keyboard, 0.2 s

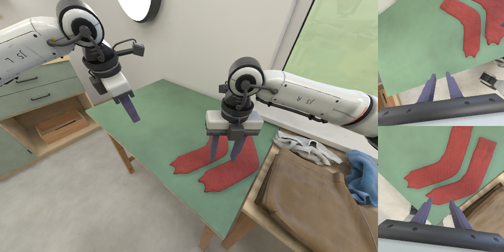R 108 361 263, 0 100 0, 100 0 0, 55. L -188 272 370, 2 97 26, 59 20 -79, 32. Base. Head 0 41. Camera 484, 0 66 75, 100 0 0

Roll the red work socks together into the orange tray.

R> a13 f14 s10 q7
